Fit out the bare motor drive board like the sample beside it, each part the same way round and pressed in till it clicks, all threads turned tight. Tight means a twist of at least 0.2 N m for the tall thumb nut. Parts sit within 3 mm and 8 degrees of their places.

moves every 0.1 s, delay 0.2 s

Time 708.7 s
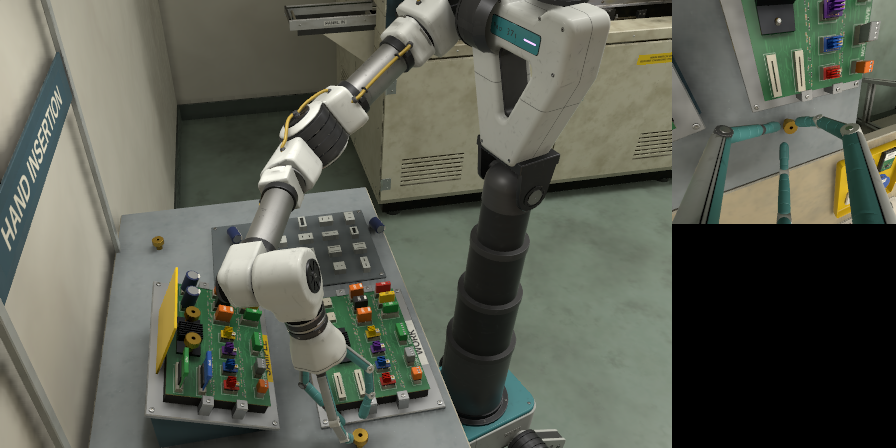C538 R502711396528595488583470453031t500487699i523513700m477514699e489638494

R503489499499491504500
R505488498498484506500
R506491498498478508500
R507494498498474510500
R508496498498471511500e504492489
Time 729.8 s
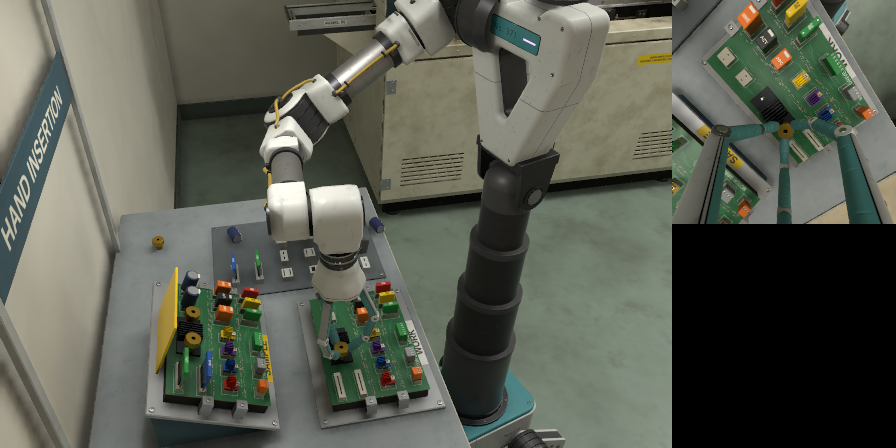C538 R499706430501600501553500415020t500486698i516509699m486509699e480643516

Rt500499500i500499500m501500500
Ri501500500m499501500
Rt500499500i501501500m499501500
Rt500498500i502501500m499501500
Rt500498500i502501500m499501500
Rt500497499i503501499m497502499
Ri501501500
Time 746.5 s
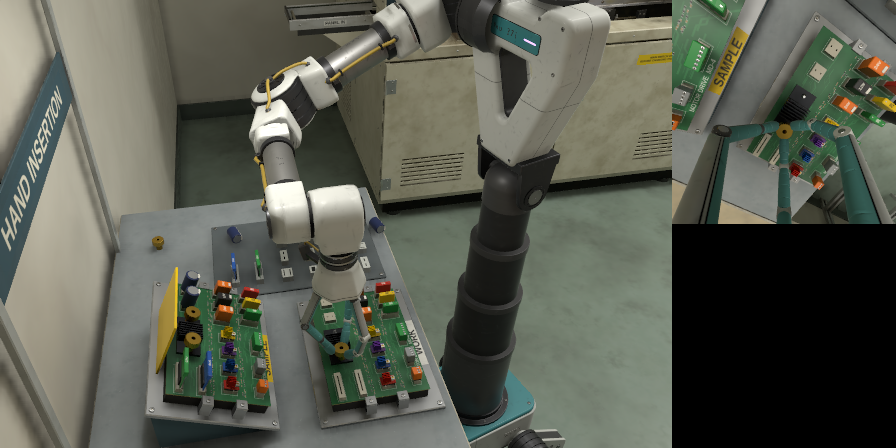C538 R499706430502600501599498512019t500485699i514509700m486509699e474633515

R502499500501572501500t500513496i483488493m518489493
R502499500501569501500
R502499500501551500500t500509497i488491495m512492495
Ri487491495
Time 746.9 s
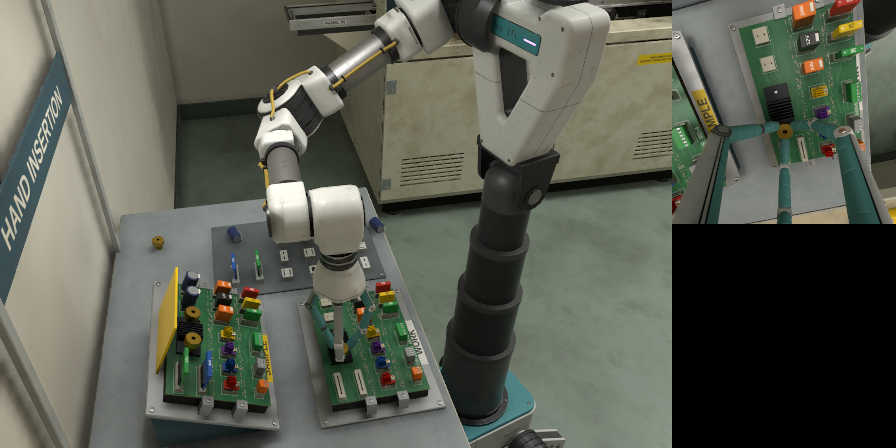C538 R499706430501600501578499438019t500485699i514509700m486509699e477638516

hold
hold
hold
hold
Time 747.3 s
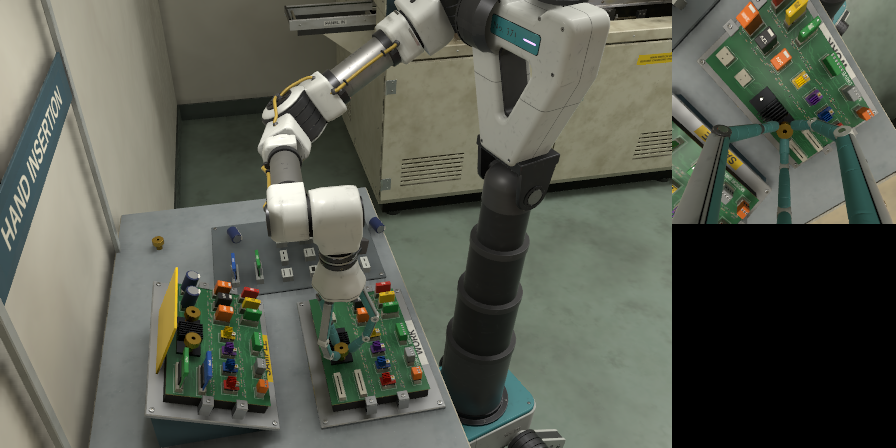C538 R499706430502600501553500415020t500485699i515509700m486509699e479641516

Rt500505499i493496498m506496498
Rt500501500i500500501m500500501
Rt500499500i501500500m499501500
Rt500498500i501500500m499501500
Rt500498499i502501499m499501499
Rt500497500i502501500m498501500
Rt500496500i503502500m497502500
Rt500496501i502501500m497501500
Rt500497500
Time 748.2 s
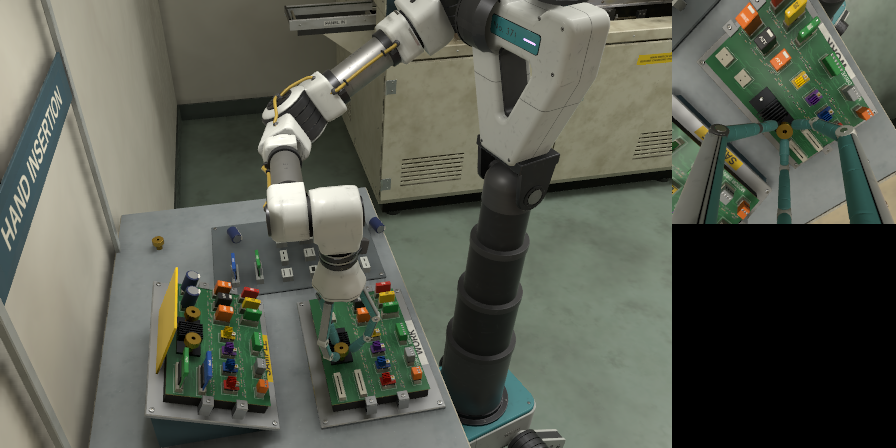C538 R499706430502600501553500415026t500482699i517511700m483510699e479641516

hold
R501499500500488500500
R501499500500467500500
R501499500499448500500
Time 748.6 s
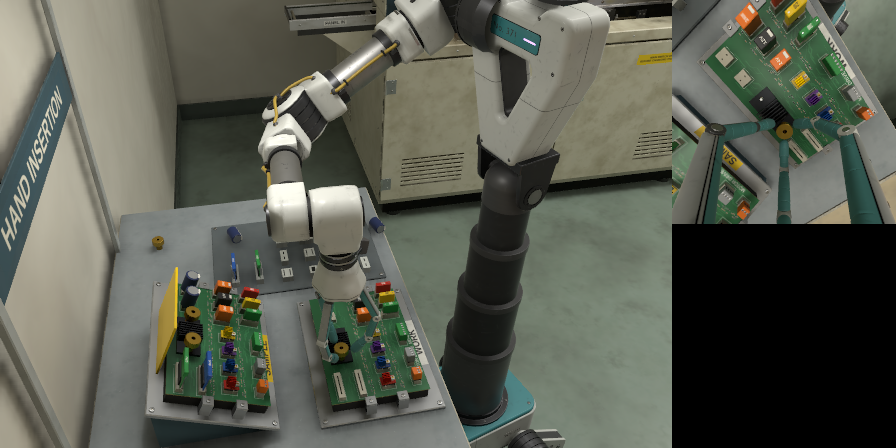C538 R499706430502600501553500415032t500477699i519512700m480511700e479641516

R501499499499435500500
R501499499499431500500
R501499499499429500500
R501499500499428500500
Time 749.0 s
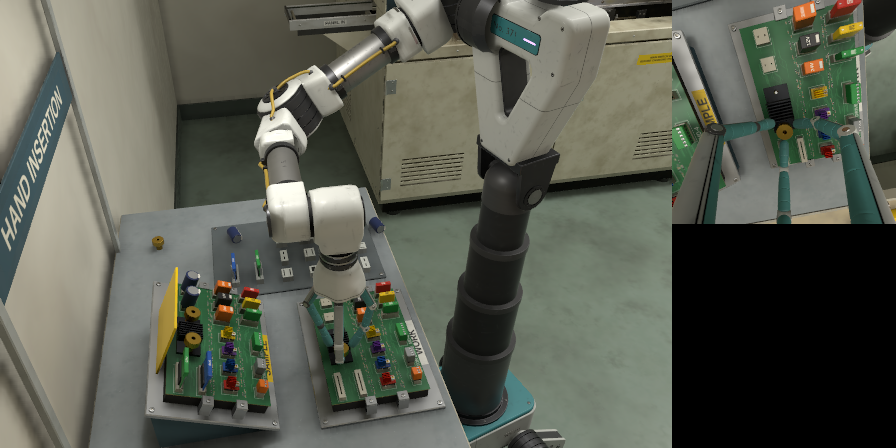C538 R499706430501600501589499455032t500477699i519512700m480511700e477638516

R502499500499428499500
R502499500500428499500
R502499500500428499500
R501499499499428500500
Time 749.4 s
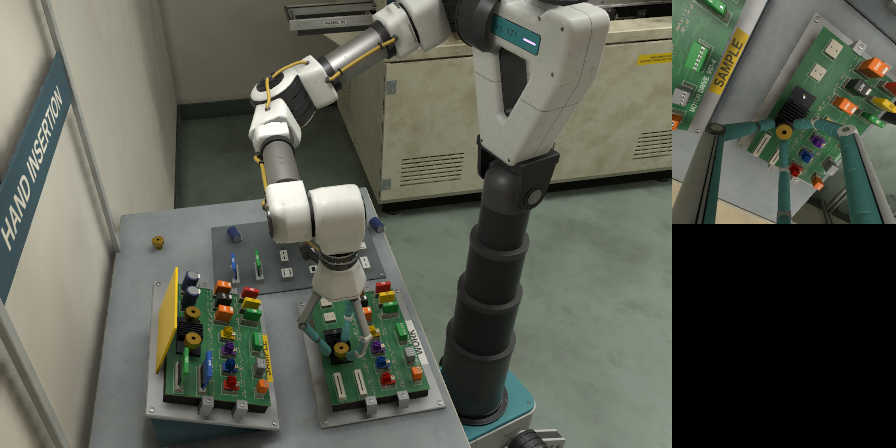C538 R499706430501600501595499532032t500477699i519512700m480511700e474632515

R501499499499428500500
R501499500499428500500
R502499500499428499500
R502499499499428499500
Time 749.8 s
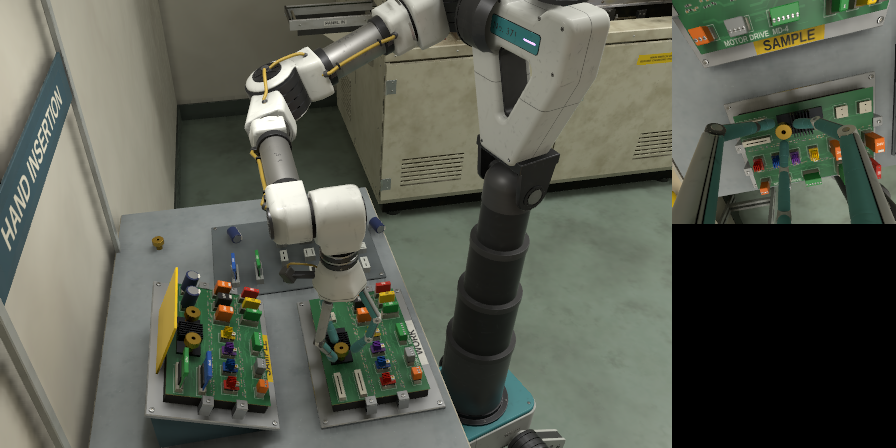C538 R499706430501600501553499585032t500477699i519512700m480511700e472627514

R501499500499428499500
R501499500499428500500
R501499500499428500500
R501499500500428500500
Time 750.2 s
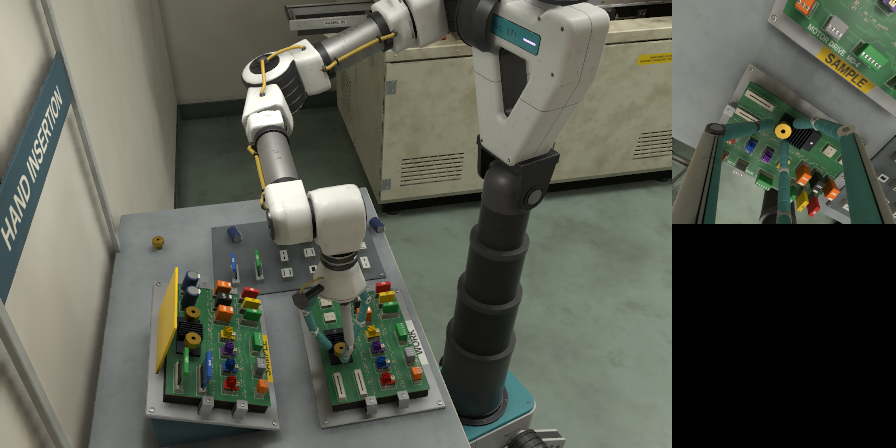C538 R499706430501600501467500594032t500477699i519512700m480511700e471623513

R501499499500428499500
R501499499500428499500
R502499499499428499500
R501499500499428499500
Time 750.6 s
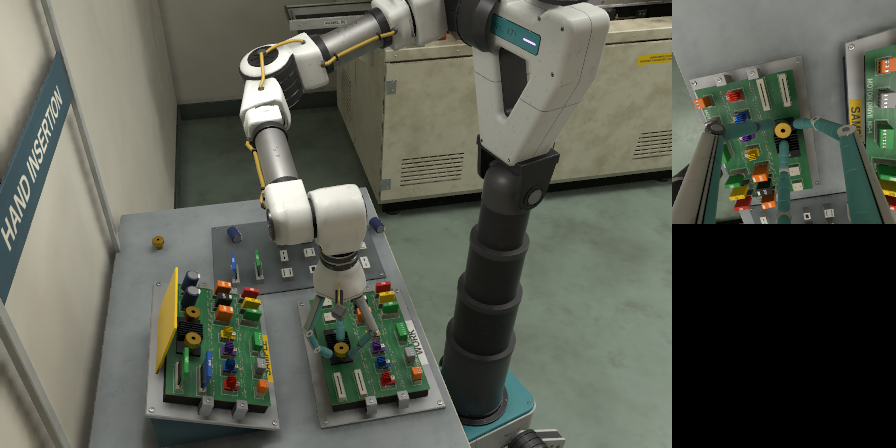C538 R499706430501600501409500542032t500477699i519512700m480511700e470619512

R502499500499428499500
R501499500499428499500
R501499499499428500500
R501499500499428500500
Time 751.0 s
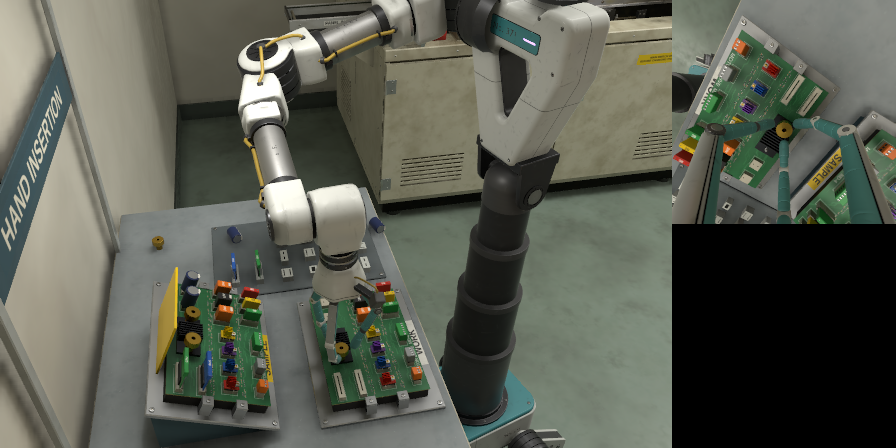C538 R499706430501600501406502465032t500477699i519512700m480511700e469615511

R502499500499428500500
R501499500500440500500
R501499499500461500500
hold
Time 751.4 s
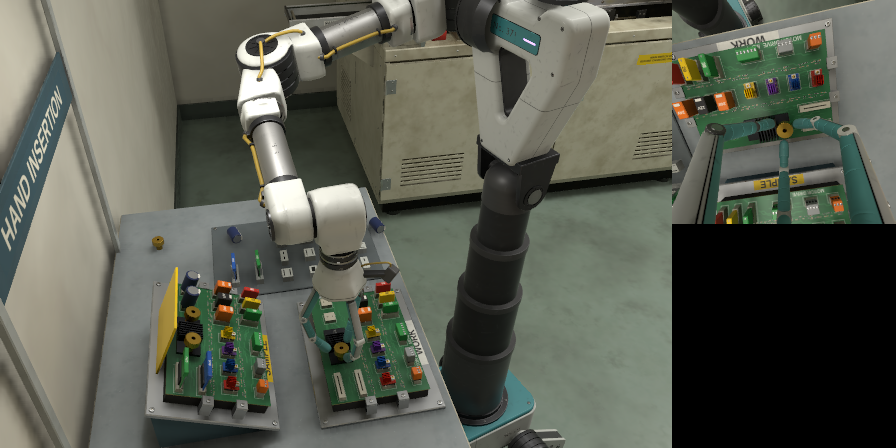C538 R499706430501600500459501409032t500477699i519512700m480511700e469613511

R501500500500493500500
hold
R501499500
hold
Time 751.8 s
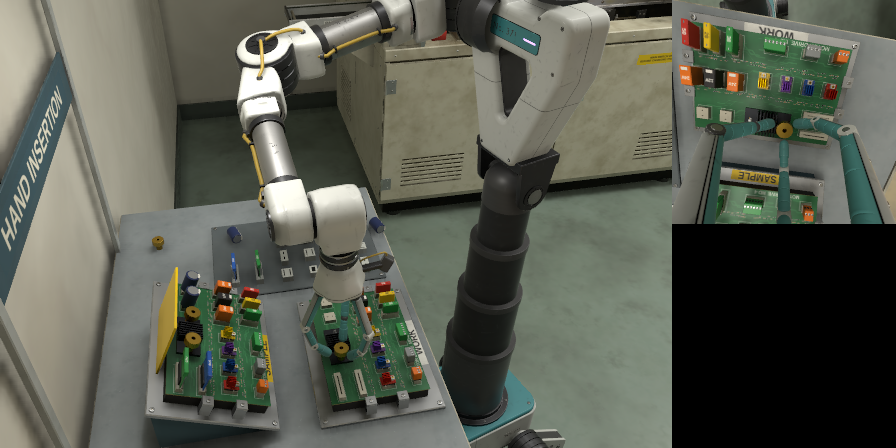C538 R499706430501600501482501402032t500477699i519512700m480511700e469612510

Rt500502500i497498499m502499500
Rt500504500i495496499m504497500
Rt500504500i495497500
Rt500504500i501500500m504497500
Rt500504500i501500500m504498500
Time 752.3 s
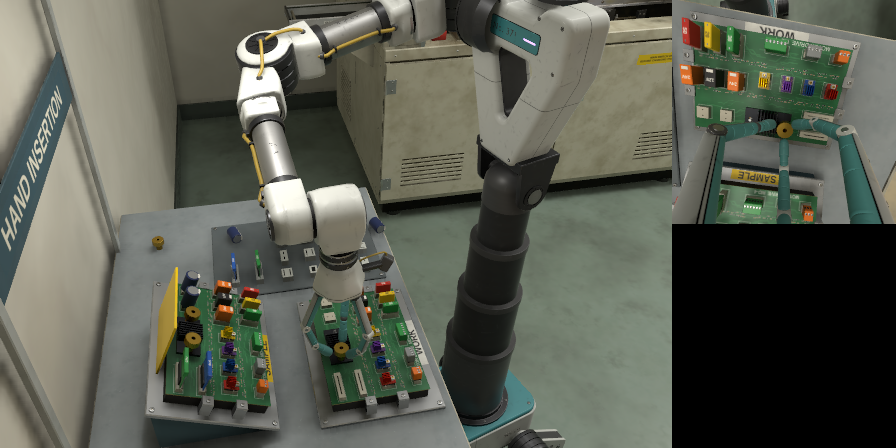C538 R499706430501600501482501402026t500480699i517510699m483510700e469612510

Rt500504500m504498500
Rt500501500i498499500m501500500
Rt500504498i493496497m506496497
Rt500509497i487492496m512493495
Rt500510497m513492495
R502499500500503500500t500509497m511493496
R502499500500522500500i489493496
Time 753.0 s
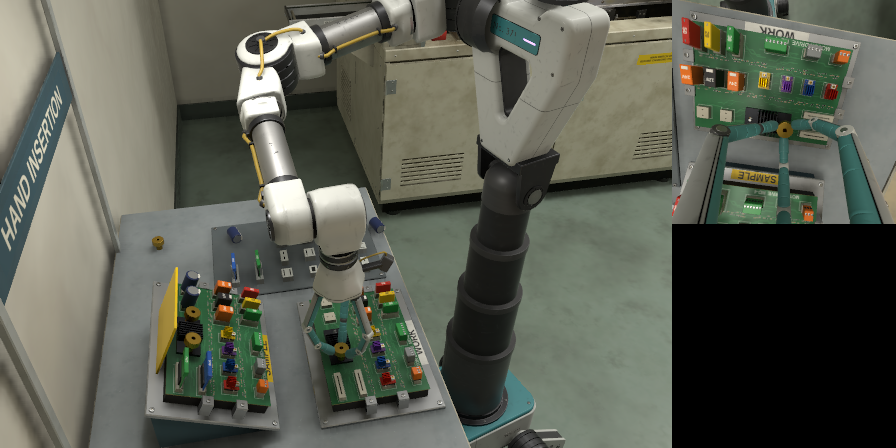C538 R499706430501600501482501402020t500484699i516509699m487507699e469612510

R502499500501543500500
R502499500501560500500
R502499499501568501500
R501499499501571501500e501512505
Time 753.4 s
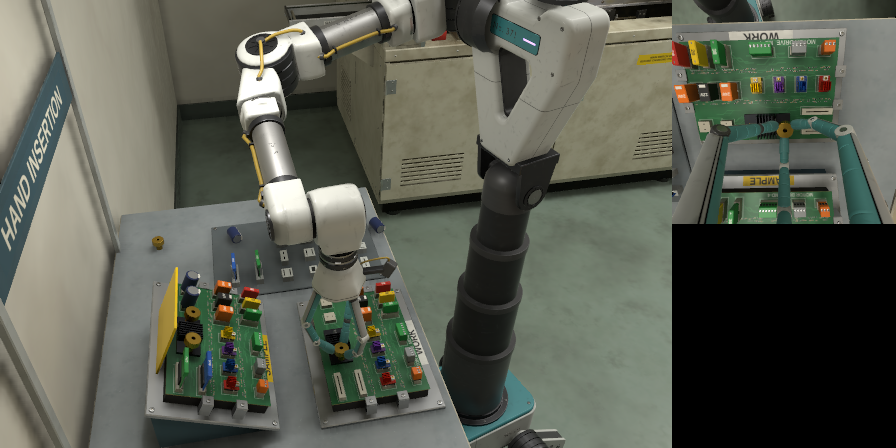C538 R499706430501600501465501407020t500484699i516509699m487508699e469612510

R501499499501572501500
R501499499501572501500i488496496m510492496
R501499499501572501500
R501499499501572501500
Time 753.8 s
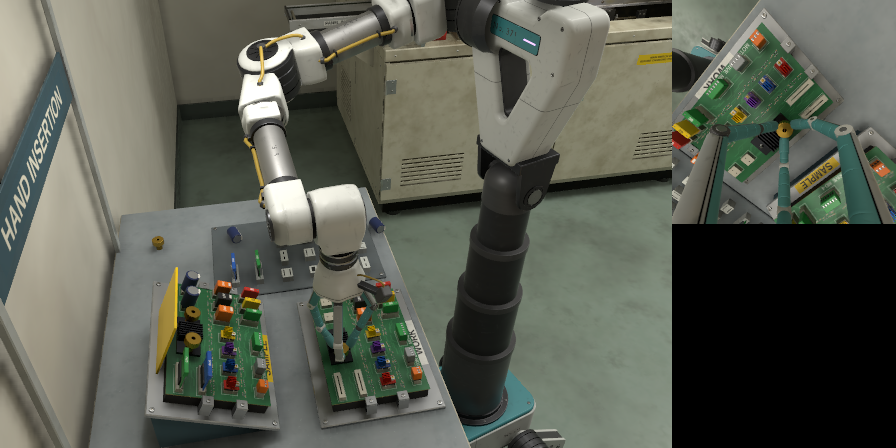C538 R499706430501600501406502466020t500484699i516508699m487508699e469615511

R501499499500572501500t500511497i487495496m512491495
R500499499500572501500t500512496i486494495m514490494
R500499499501572501500t500511497i488495496m512491495
R500499500501572501500t500512496i487494495m515491494
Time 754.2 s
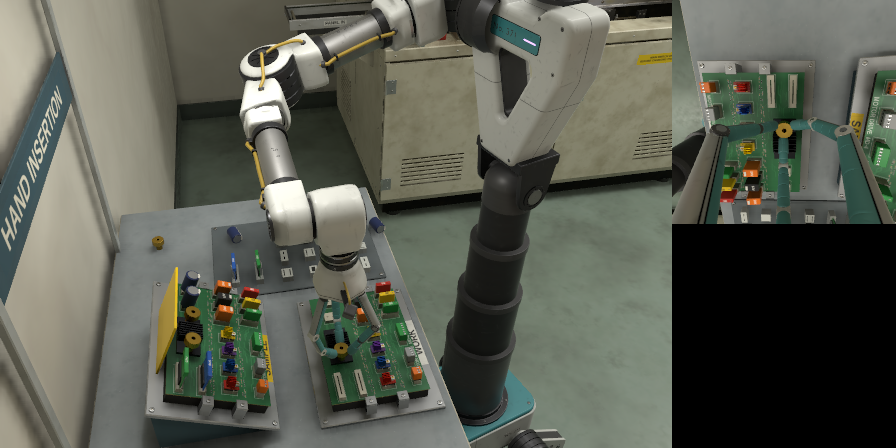C538 R499706430501600501409501543020t500483699i515508699m486507699e470619512

R500499500501572501500t500514496i485492495m517490494
R500499500501572501500
R500499500501572501500i486492495m517490493
R500499500501572501500
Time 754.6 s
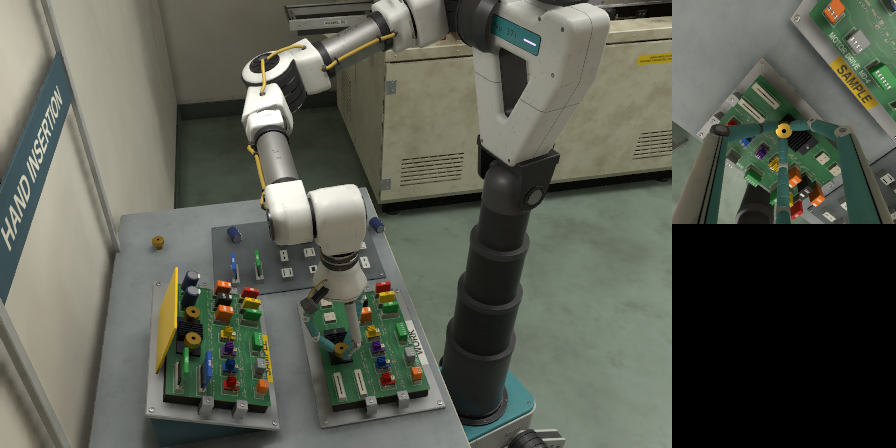C538 R500706430501600500467500594020t500484699i514508699m486506699e471622513

R500499500501572501500
R500499501501573501500
R500499501501573501500
R500499501502572501500
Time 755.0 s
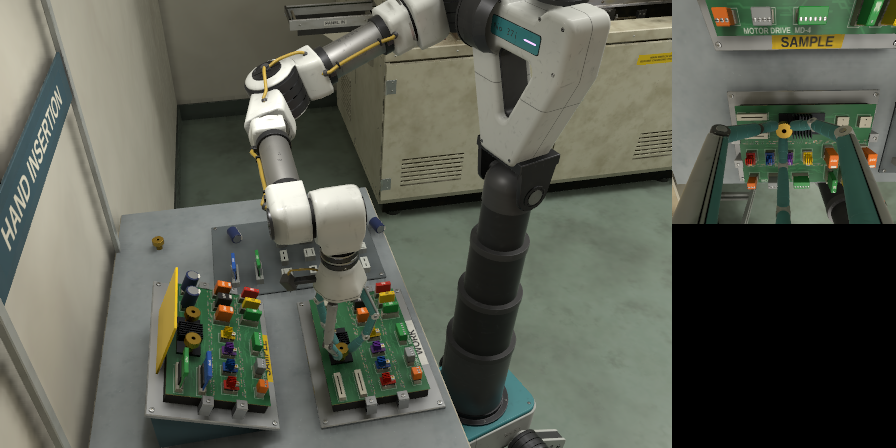C538 R500706429501600500544499590019t500484699i514509699m486506699e472626514

R500499501502572501500
R501499501502572501500e508519502
R501499501501572501500
R501499501501572501500
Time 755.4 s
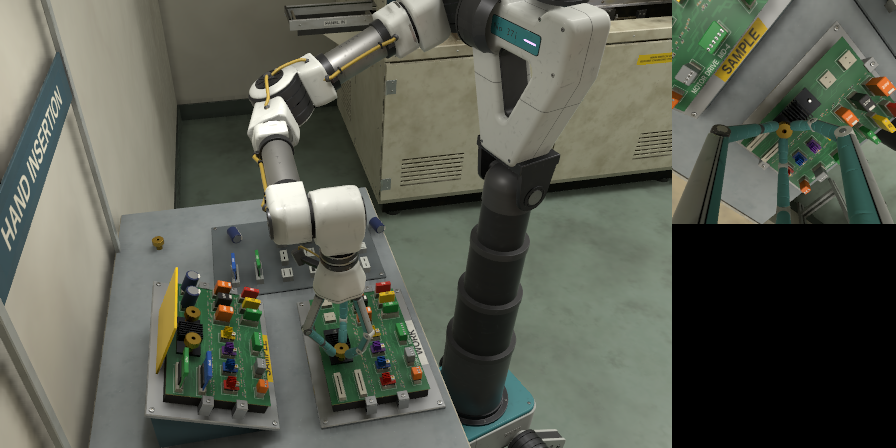C538 R499706429501600501595499532019t500485699i514509699m486507699e473630514

R501499501501572501500
R501500501501572501500t500512496i486490494m518489492
R501499501501568500500
R502499501501550500500
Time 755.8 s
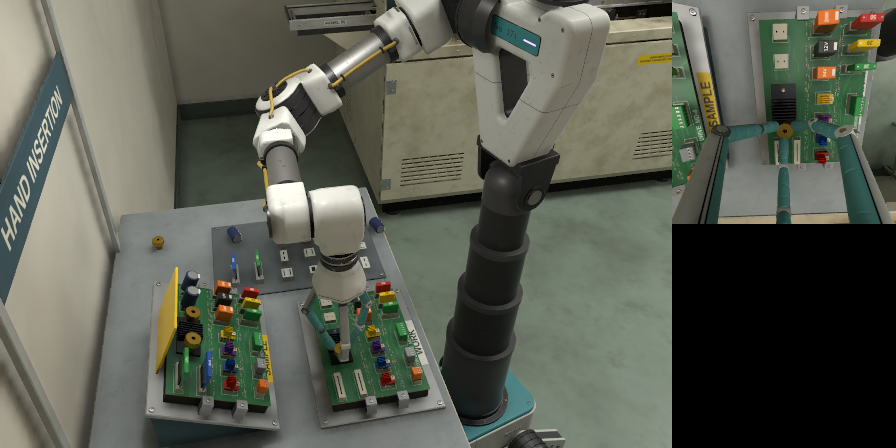C538 R499706430501600501589499455019t500485699i515510699m486507699e476637515

R502499501501529500500
hold
Ri484491494m516487493
hold
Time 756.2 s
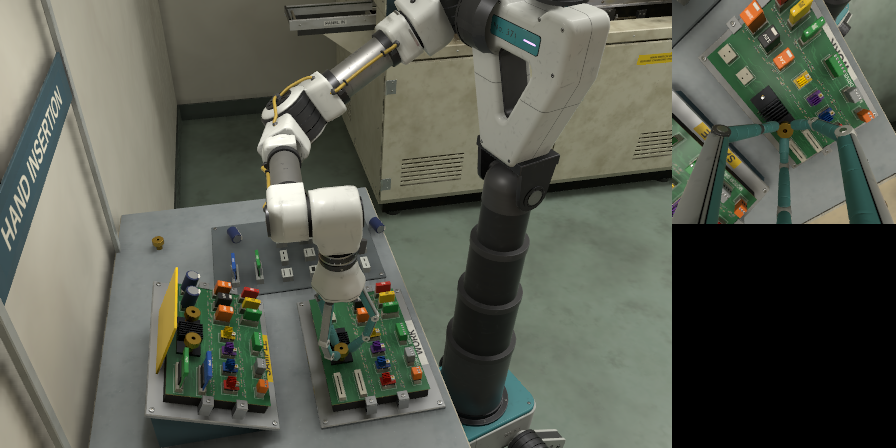C538 R499706430501600501554500416019t500485699i515509699m487508699e478641516

hold
Rt500506498i492495497m508494497
Rt500501500i500499500m500501500
Rt500499500i501500500
Rt500498500i502500500m499501500
Rt500498500i502501500m499500500
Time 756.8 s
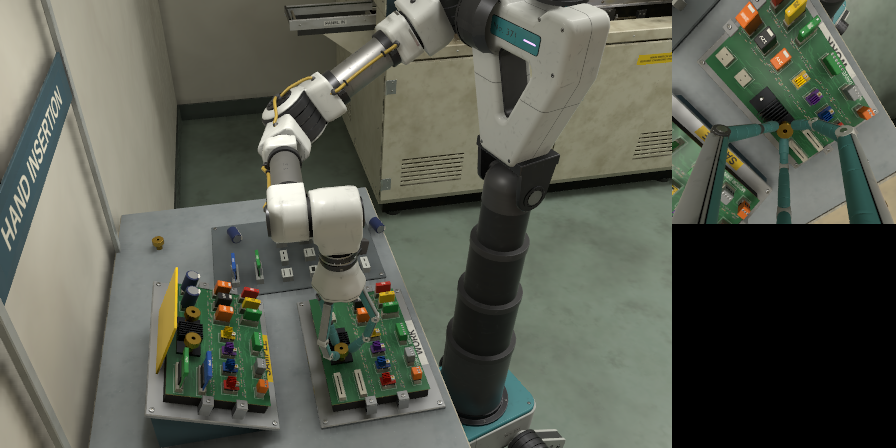C538 R499706430501600501553500415022t500484699i516510699m485509700e479642516

Rt500497500i503501500m498501500
Rt500497500
hold
Rt500498500m498501500
hold
R501499499500488500500t500498501
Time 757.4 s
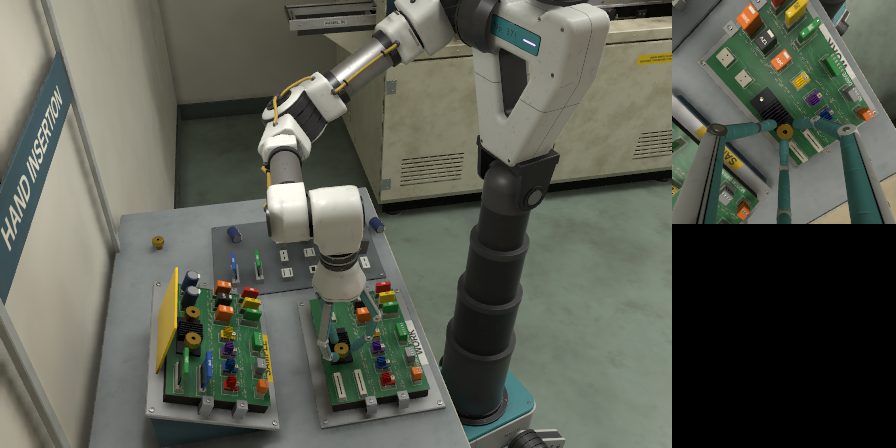C538 R499706430502600501553500415029t500480699i519511699m483510700e479642516

R501499499499467500500
R501499499499448500500
R501499500499436500500
R501500500499431500500
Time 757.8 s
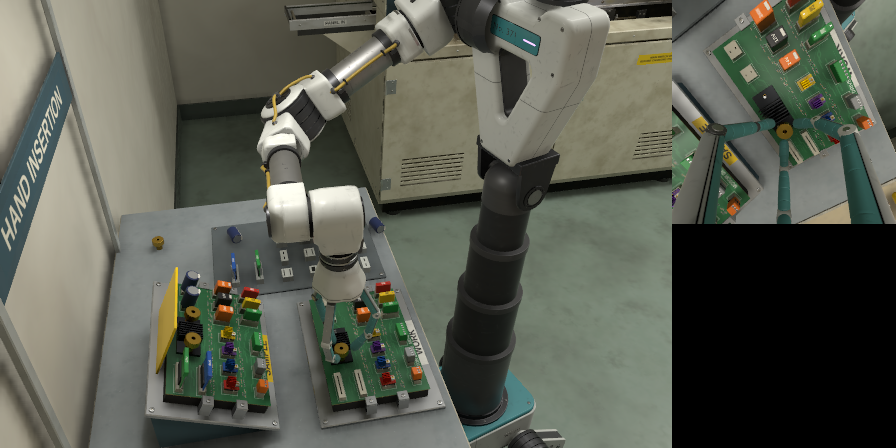C538 R499706430501600501568500427032t500478700i519511699m481511700e478641515

R502499499499429499500
R502499500500428499500
R502499499499428499500
R501499500499429500500
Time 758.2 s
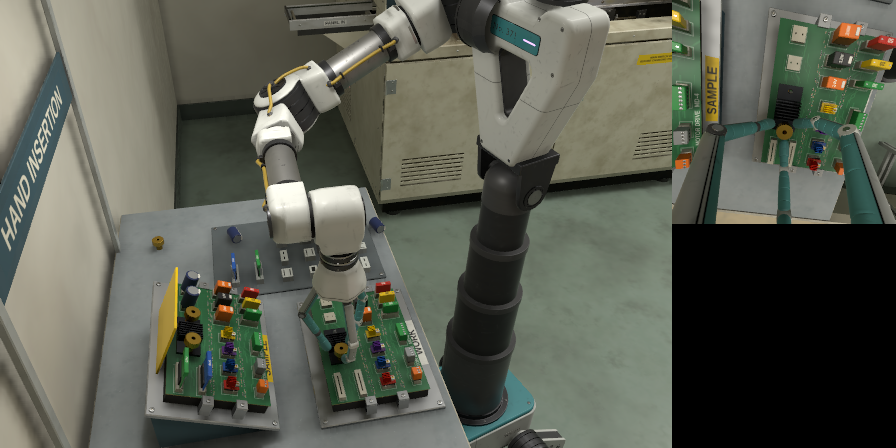C538 R499706430501600501600499493032t500477700i519511699m481511700e475635515

R501499500499429500500
R501499500499429500500
R501499500499428499500
R501499499500440499500
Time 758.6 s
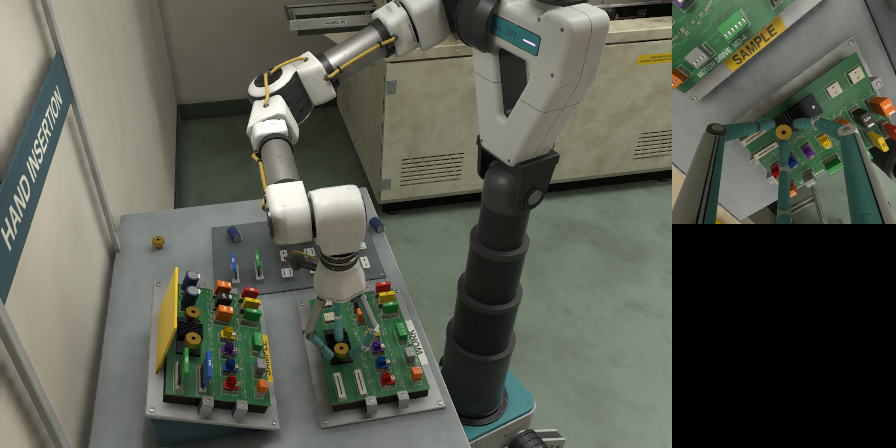C538 R499706430501600501576499565032t500477700i519511699m481511700e473630514

R501499500500461500500
R502499499
hold
hold
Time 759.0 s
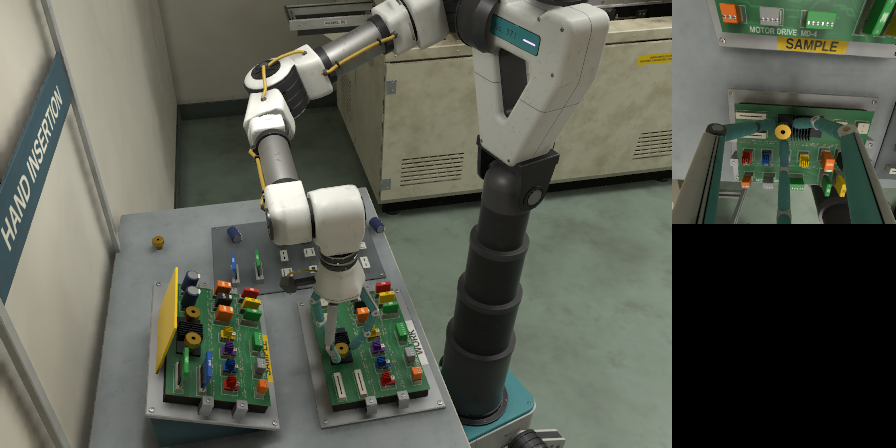C538 R499706430501600501525499597032t500477700i519511699m481511700e472625513

hold
Rt500504500i498499500m503498500
Rt500506500i496498500m505497500
Rt500506500
Rt500506500i496498500m505497500
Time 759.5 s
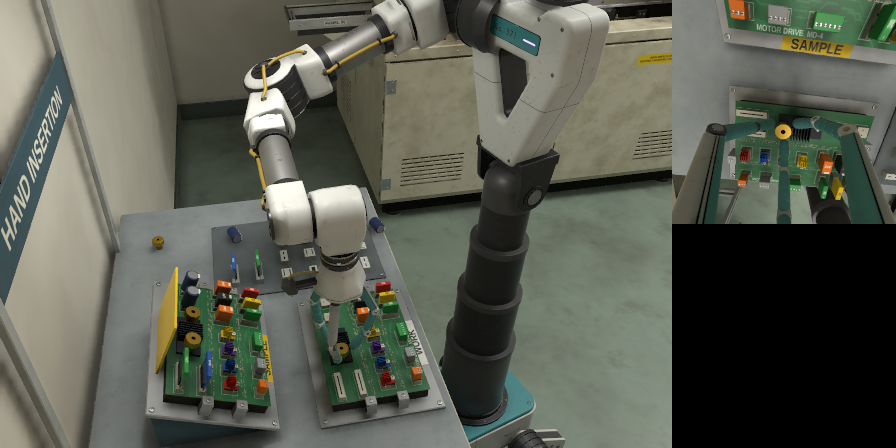C538 R499706430501600501522499598031t500478700i519511699m481511700e471625513

R501499500t500501499i496497500m501500499
Ri496497500
Rt500505498i498499499m504497498
Rt500511498i493496497m511493497
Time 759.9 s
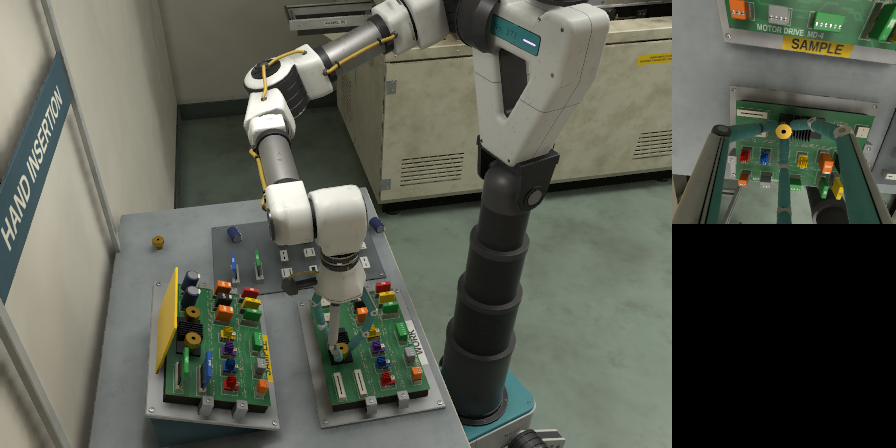C538 R499706430501600501522499598023t500482700i514508700m484510700e471625513

R501499500500503500500t500514496i489494495m515491495
R501499500500518500500
R501499500500536500500t500513496i488493495m514490495
R501499500501550500500t500514496i486492495m516489494
R501499500501557501500t500515495i484492494m517487493
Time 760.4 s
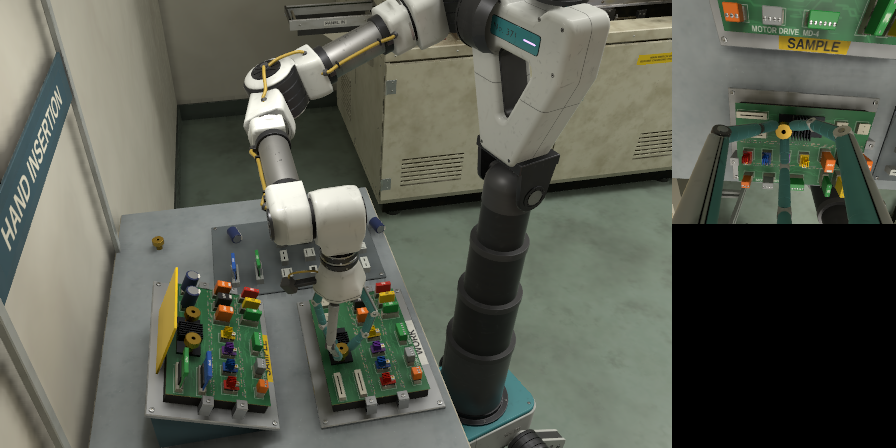C538 R499706430501600501531499595020t500484700i514508699m486509700e472625514

R501499500501559501500t500512496i489494496m513490495
R501499500501560501500
R501499500501560501500t500511497m513489495
R501499500501561500500i488495496m512487495
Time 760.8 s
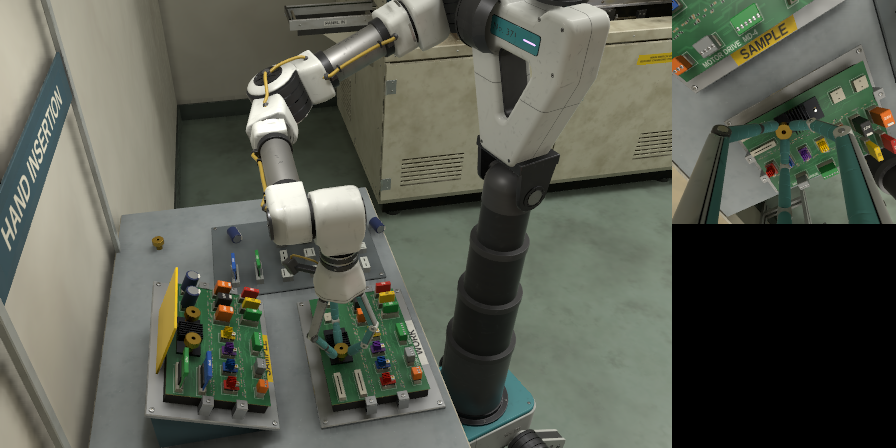C538 R499706430501600501580499560020t500484699i514507699m486510700e473629514

R501499500501561501500
R501499500501558501500
R501499499500542501500i487496496m512486495
hold
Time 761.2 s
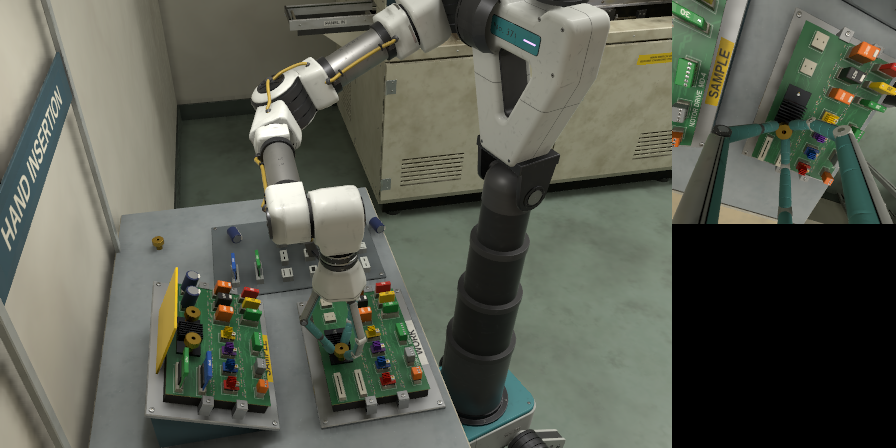C538 R499706430501600501600499498020t500485699i514507699m486511700e474633515

R501499500500510500500i485496495m512485494
Rt500513496i483495494m514483493
Rt500514495i481494493m515482492
Rt500515495i481494493
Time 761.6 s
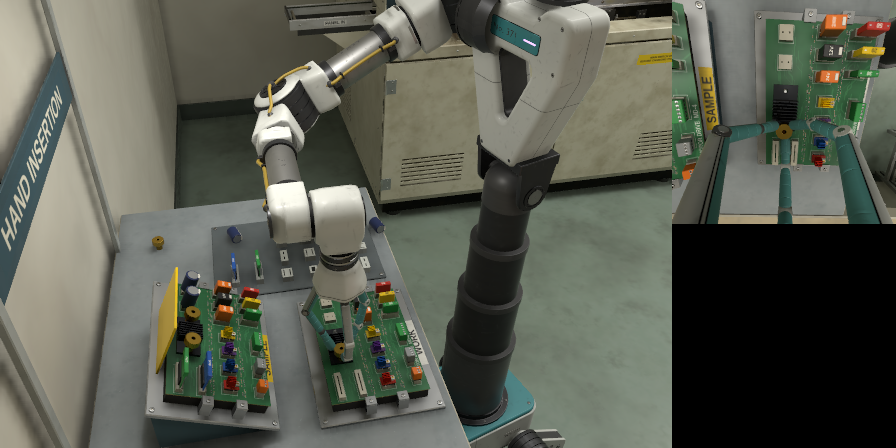C538 R499706430501600501595499470020t500484700i514507699m486511700e475635515

Rt500507498i490497497m508491497
Rt500499500i501500500m501500500
R501499499m499501500
Rt500498500i502501500
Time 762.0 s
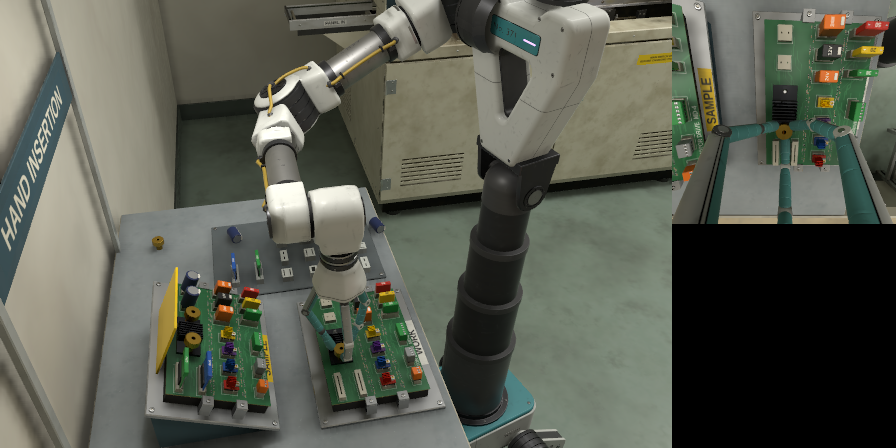C538 R499706430501600501595499469020t500485699i514508699m486511700e475635515

Rt500498500m498500500
Rt500497500i502501500m498500500
Rt500495500i504502500m495501500
Ri503502500m497500500
hold
Rm500499499
R501499500500490500500
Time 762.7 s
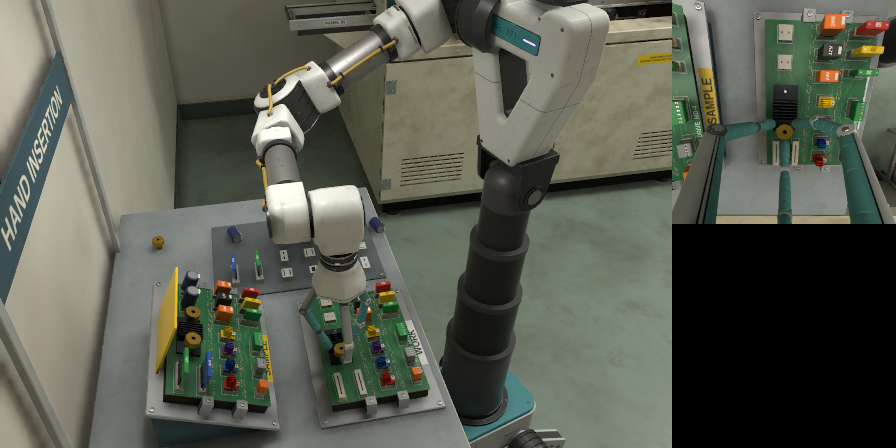C538 R499706430501600501595499469032t500478700i519510700m481513700e475635515

R501499500500473500500
R501499500500456500500
R501499500499447500500
R502499499499452500500
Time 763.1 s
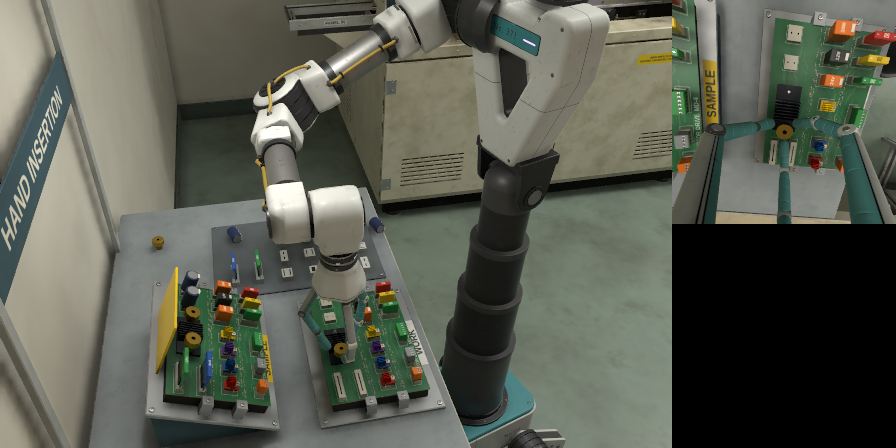C538 R499706430501600501599499484032t500477700i520511700m481512699e475635515

R502499499499469500500
R502499499500485500500
hold
R501499500
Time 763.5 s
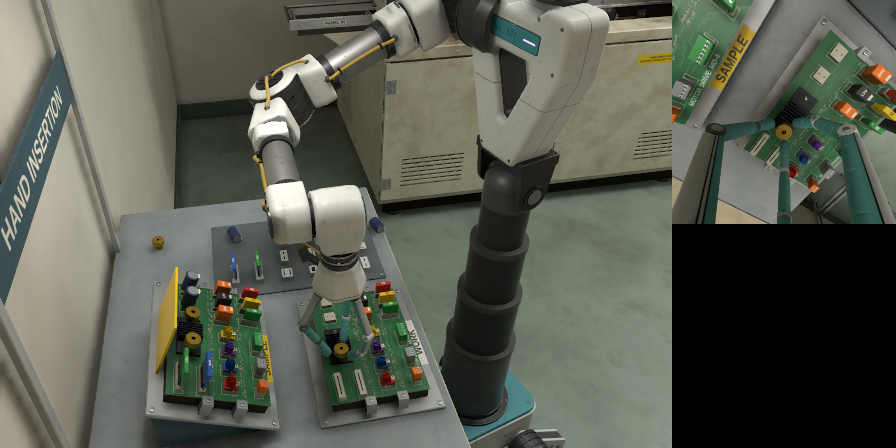C538 R499706430501600501595499531032t500477700i520511700m481512699e474631515

R501499500
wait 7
Rt500505500i495498500m503497500
hold
Rt500505500m503497500
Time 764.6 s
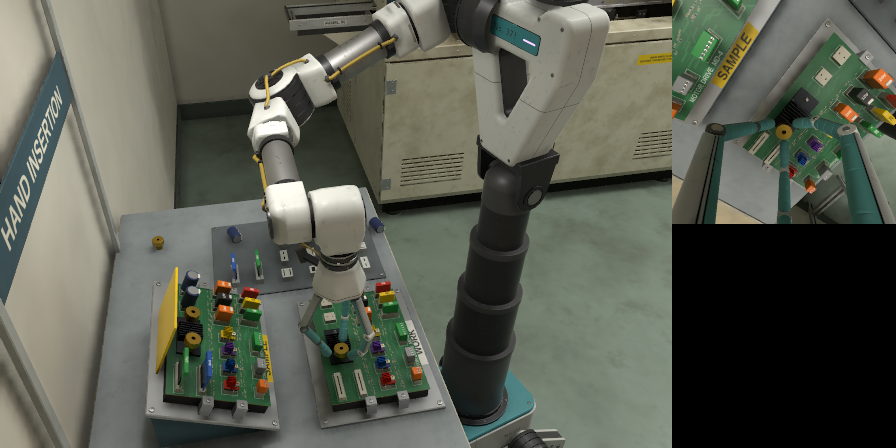C538 R499706430501600501594499533032t500477700i519511700m481512699e473631514

Rt500505500i496497500m504498500
Rt500505500i496497500m500501500
Rt500501500i499499500m501500500
Rt500511495i486492494m514491494
Rt500520492i475486488m526484489
Rt500522491i473485487m527484488
Rt500520492i474486488
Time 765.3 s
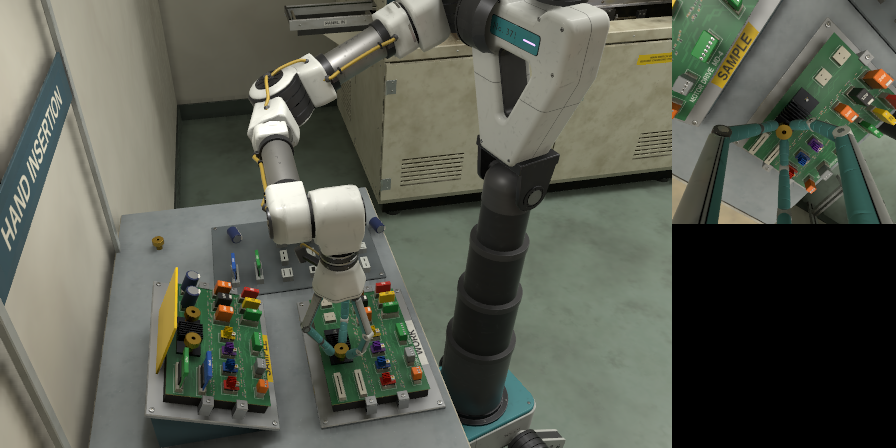C538 R499706430501600501594499533022t500483700i514508700m483510700e473631514

hold
Rt500520493m526483489
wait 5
R502498499
hold
hold
R502498500i473487488m524483489
R502498500500501500500t500524490i467484484m530480485
R502498500500505500500t500527489i464482482m533478483
R502498500500509500500t500528488i463481480m535477481
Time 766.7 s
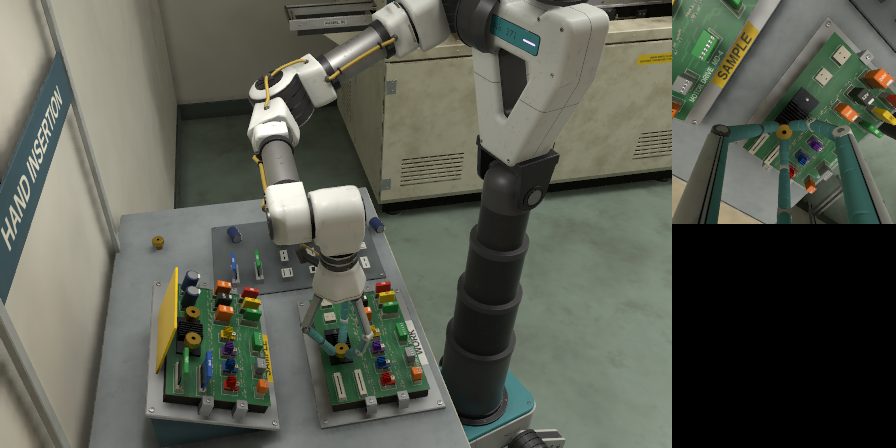C538 R499706430501600501594499533019t500485699i513507699m486509699e473631514

R502498500500512500500
R502498500500512500500i463482481
R502498499500513500500
R502498499500513500500
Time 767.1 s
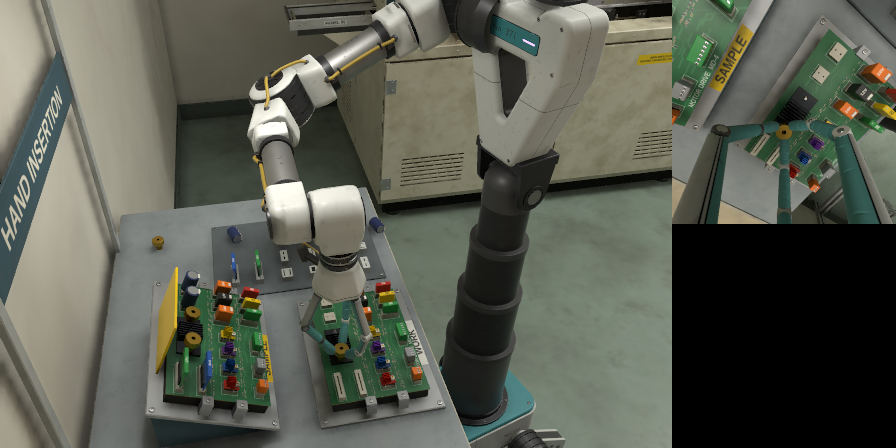C538 R499706430501600501597499526018t500485698i513506699m485509699e474631515

R502498499501513501500t500528489i463485482m534474481
R502498499501511501500
Ri461486481m532472481
hold
